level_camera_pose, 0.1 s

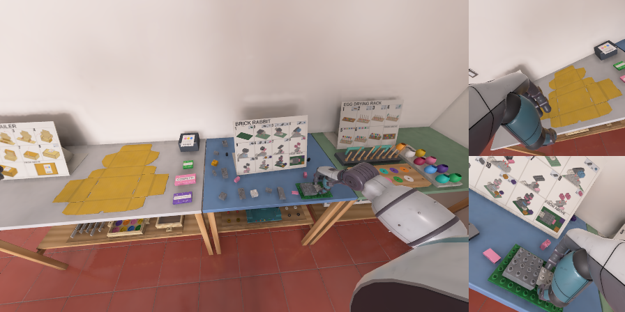R 432 680 488, 0 100 0, -7 0 100, 18, tips 21 32 152, 23 84 155, 9 56 79. L -613 317 235, 0 100 1, 32 1 -95, 36, tips 21 -30 154, 30 -86 154, 5 -87 154. Base. Camera 711, 0 69 73, 100 0 0
R608670372500600500493500600018t500500500i500500500m500500500 L347579309500600501532501405036t500500500i500500500m500500500 B500500500

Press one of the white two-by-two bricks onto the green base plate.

R608670372500600500493500600024t500495500i499504500m500498509 Li500499500
